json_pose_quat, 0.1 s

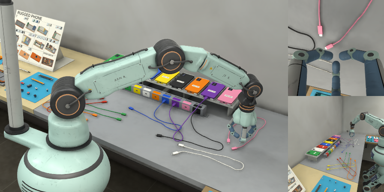R 391 -526 57, 0 1 -100, -17 -98 -1, 16, tips 0 -16 133, 14 8 133, -14 8 132. Base. Camera -864 -771 1019, 74 41 -53, 48 -87 0
{"arm": {"position": [0.391, -0.526, 0.057], "rotation": [0.006, -0.996, 0.088, 0.002], "gripper": 0.016, "thumb": [0.000, -0.016, 0.133], "index": [0.014, 0.008, 0.133], "middle": [-0.014, 0.008, 0.132]}, "base": [0.000, 0.000, 0.000]}

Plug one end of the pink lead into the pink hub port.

{"arm": {"position": [0.391, -0.530, 0.054], "rotation": [0.001, -0.995, 0.098, 0.001], "thumb": [0.000, -0.016, 0.132], "index": [0.013, 0.008, 0.133], "middle": [-0.013, 0.008, 0.133]}}
